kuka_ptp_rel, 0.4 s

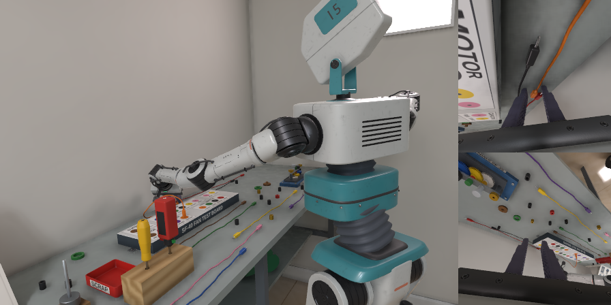R joints 114 66 -112 102 123 -48 145, 538 -206 1074, 36 61 -71, -86 51 0, 30. L joints 59 31 -36 32 84 -57 120, 729 350 867, 57 -42 -70, 60 80 0, 33. Torso joints 389. Base. Camera -620 779 1324, 87 -47 -17, -48 -88 -6

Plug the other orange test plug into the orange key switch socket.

R: PTP_REL {A1 -0.02, A2 -0.08, A3 0.01, A4 -0.08, A5 0.02, A6 -0.01, A7 -0.01}
L: PTP_REL {A1 -0.47, A2 0.28, A3 -0.01, A4 0.88, A5 -0.07, A6 0.09, A7 0.51}
L: GRIP(0.0)
